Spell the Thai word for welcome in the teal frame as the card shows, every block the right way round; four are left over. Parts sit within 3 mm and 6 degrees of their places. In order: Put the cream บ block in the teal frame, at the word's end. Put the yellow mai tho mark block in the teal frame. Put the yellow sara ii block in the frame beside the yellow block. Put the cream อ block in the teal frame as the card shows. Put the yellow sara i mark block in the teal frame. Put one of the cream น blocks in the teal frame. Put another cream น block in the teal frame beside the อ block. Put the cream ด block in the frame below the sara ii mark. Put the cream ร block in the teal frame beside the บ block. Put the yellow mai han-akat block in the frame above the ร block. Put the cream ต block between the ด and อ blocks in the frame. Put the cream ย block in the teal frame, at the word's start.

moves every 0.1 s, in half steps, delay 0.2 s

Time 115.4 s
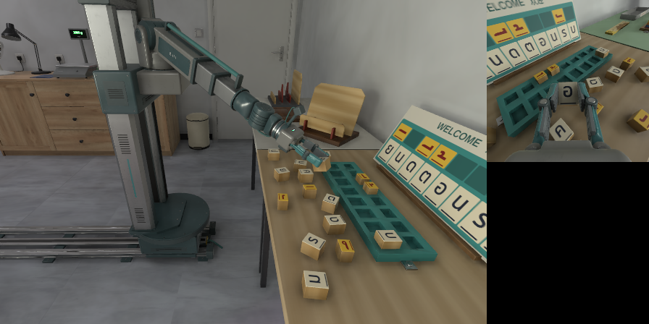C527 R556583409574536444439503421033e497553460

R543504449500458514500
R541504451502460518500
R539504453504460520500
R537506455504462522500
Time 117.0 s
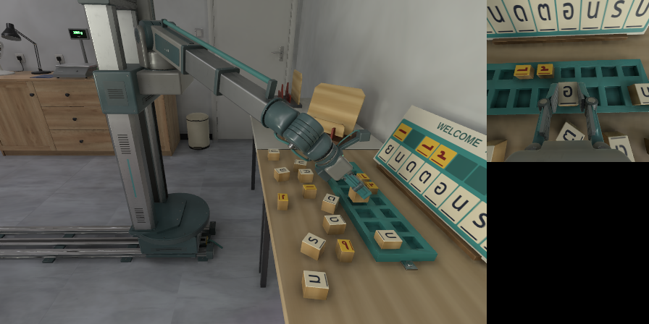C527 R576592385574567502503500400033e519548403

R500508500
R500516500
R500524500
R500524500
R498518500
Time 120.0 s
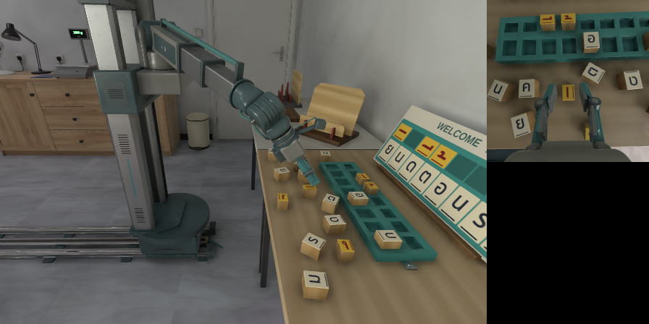C527 R547590398560580501502500400041e499540418

R502542500
R500540500
R500528500
R500516500500500500460
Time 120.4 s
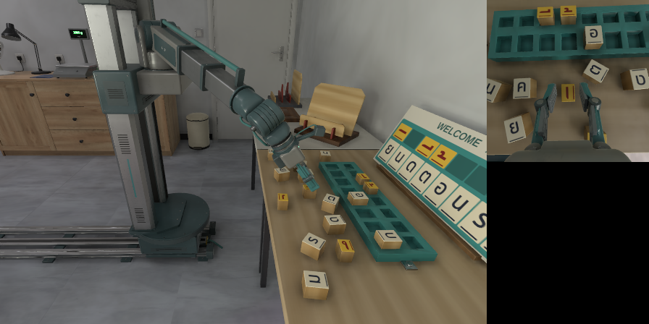C527 R547596398560580501502500400041e499543418

R500510500
hold
hold
hold
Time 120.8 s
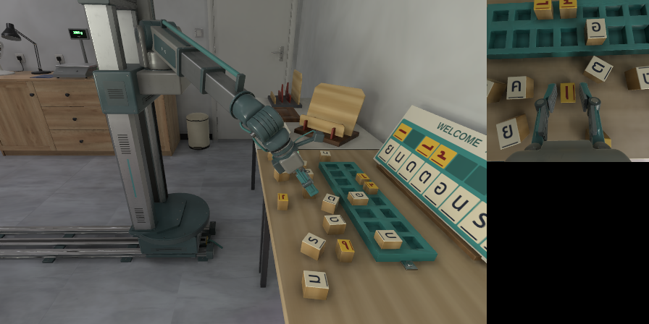C527 R547599398560580501502500400032e499547417

hold
hold
hold
R500466500
R500436500
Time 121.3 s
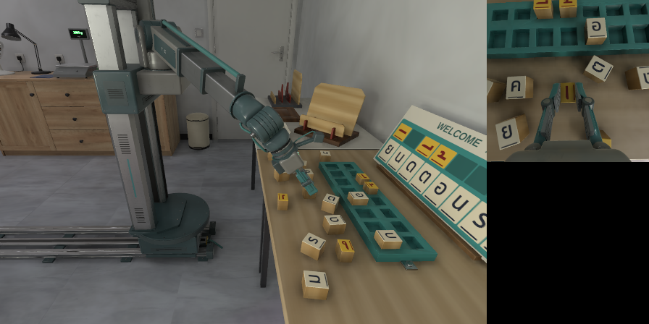C527 R547599398560580501502500400025e499547417

R504422504498502494500
R510432508498506486500
R520456514494512476500
R528474519493518468500
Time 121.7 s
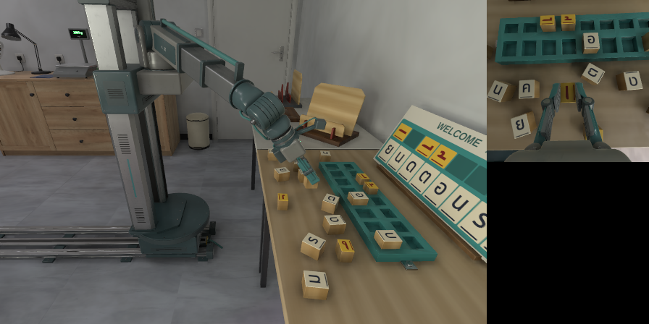C527 R547589399561579500502499400025e499540418

R532488523491522462500
R534492525491526462500
R534494527491528464500
R534492527491532466500
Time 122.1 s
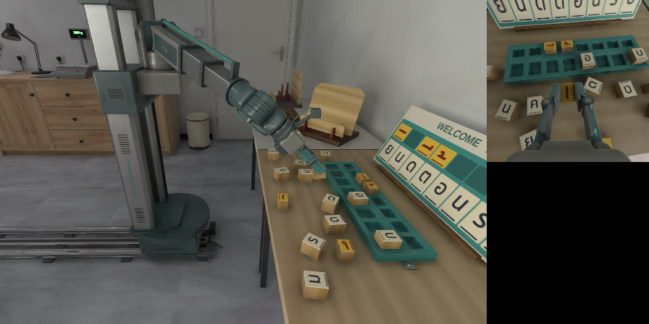C527 R553584403577563488488495401025e495542429

R535494529493534468500
R537494529495536470500
R537496531496540474500
R537496531496542478500
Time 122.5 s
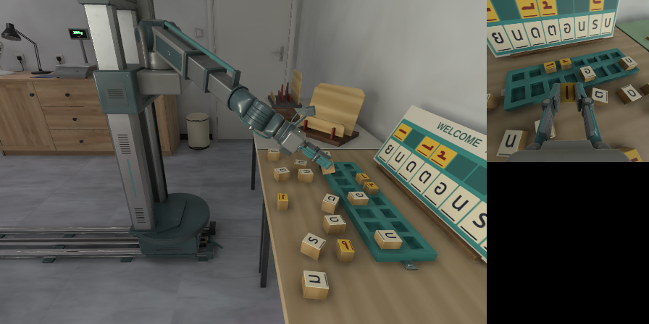C527 R560583408583545468467495406025e497549444

R537498533500544484500
R539498533502544486500
R539498535504546488500
R539500535506546490500
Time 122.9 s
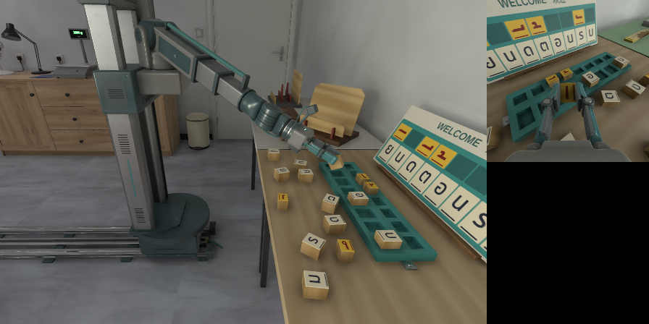C527 R567582413577535446443500418025e506553460

R539500535508546492500
R537500533510546496500
R535502533514544500500
R535504533518544504500
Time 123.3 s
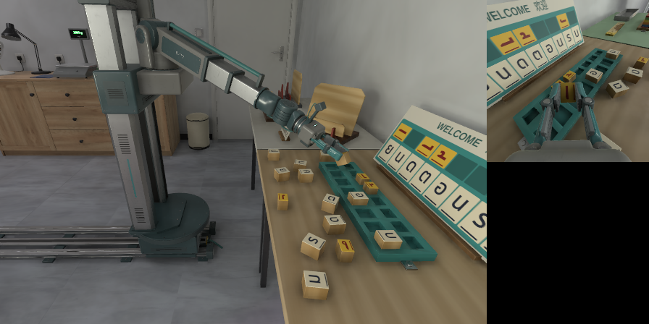C527 R574582420560535428422507438025e520554473

R535506533522542506500
R533506531524540510500
R531506531528536513500
R529504531530534513500
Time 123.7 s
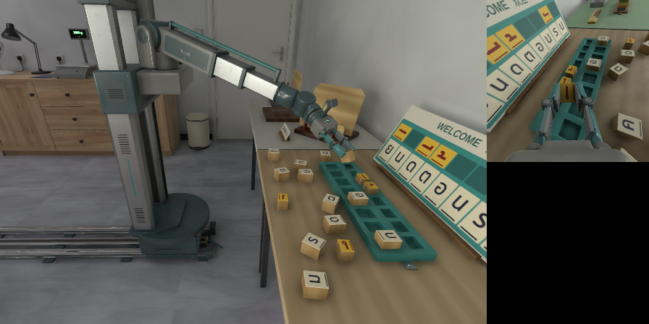C527 R580583425538546420408510462025e537549482

R529506531532532513500
R527506529534530515500
R527506529536526517500
R528506527536524517500
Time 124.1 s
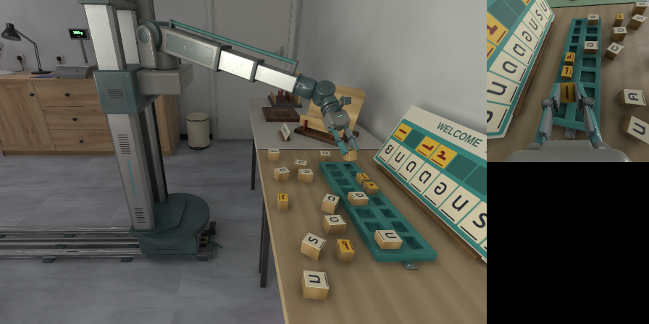C527 R585584431518563425402508483025e553542483

R522514522532518513500
R516524516524514510500
R508532510514508506500
R504536504
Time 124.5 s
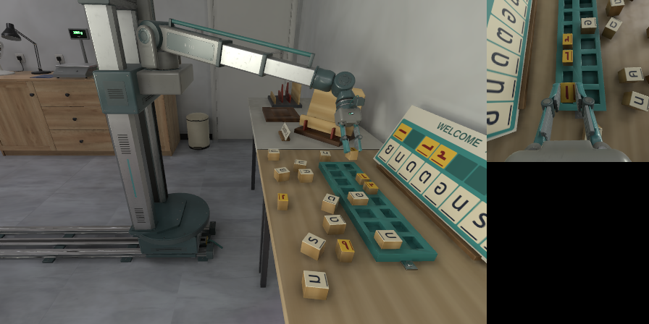C527 R590586435503578438400501497025e565537480

R502530500
R500520498
hold
R500502500
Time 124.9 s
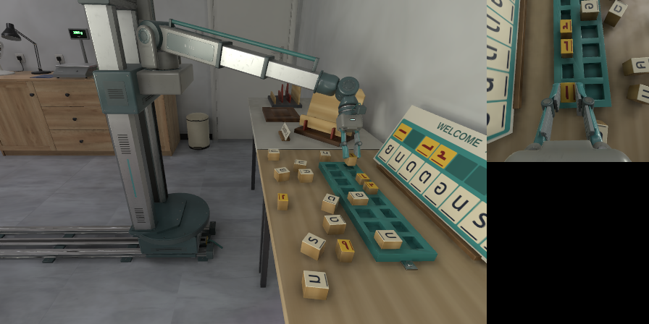C527 R590592436501580440400500498025e567541480

R500500500
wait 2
R500508500
R500516502
R500524502
R500526500
